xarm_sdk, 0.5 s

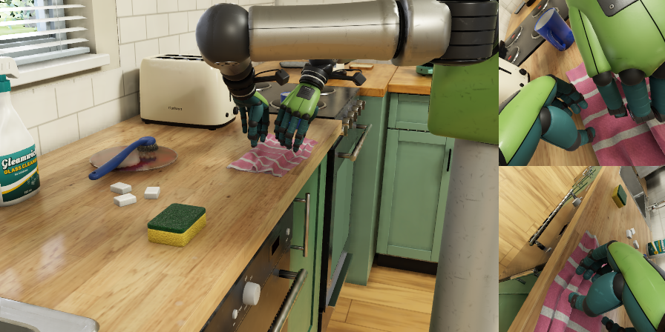R 426 20 37, 22 2 -97, -21 98 -3, 30, tips 15 24 124, 21 70 125, 4 69 125, -13 70 122, -27 72 109. L 524 40 36, -1 0 -100, -23 97 0, 31, tips 15 -24 125, 21 -69 125, 4 -69 125, -13 -70 122, -27 -72 110. Camera -150 1097 391, 52 -79 -32, -83 -55 1
right.set_servo_cartesian([426.2, 19.8, 37.0, -178.5, 12.8, -167.7])
right.set_gripper_position(266)
right.move_thumb(15.2, 24.5, 124.4)
right.move_index(21.1, 69.6, 125.2)
right.move_middle(3.9, 69.4, 124.9)
right.move_ring(-12.8, 70.0, 121.7)
right.move_little(-27.4, 72.2, 109.3)
left.set_servo_cartesian([524.4, 40.2, 35.6, -179.9, -0.3, -166.9])
left.set_gripper_position(272)
left.move_thumb(14.8, -23.6, 124.6)
left.move_index(20.5, -69.5, 125.4)
left.move_middle(4.0, -69.2, 125.2)
left.move_ring(-12.8, -69.8, 121.9)
left.move_little(-27.3, -72.4, 109.5)

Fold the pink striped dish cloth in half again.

right.set_servo_cartesian([433.1, 20.9, 39.6, -180.0, 2.2, -167.6])
right.set_gripper_position(264)
right.move_thumb(15.4, 24.6, 124.4)
right.move_index(21.1, 69.2, 125.3)
right.move_middle(3.8, 69.1, 125.0)
right.move_ring(-12.9, 70.0, 121.7)
right.move_little(-27.4, 72.0, 109.3)
left.set_servo_cartesian([521.1, 39.9, 38.0, -180.0, -0.4, -166.9])
left.set_gripper_position(265)
left.move_thumb(14.9, -24.0, 124.6)
left.move_index(20.6, -69.3, 125.4)
left.move_middle(4.0, -69.2, 126.0)
left.move_ring(-12.8, -69.8, 122.0)
left.move_little(-27.4, -72.3, 109.5)
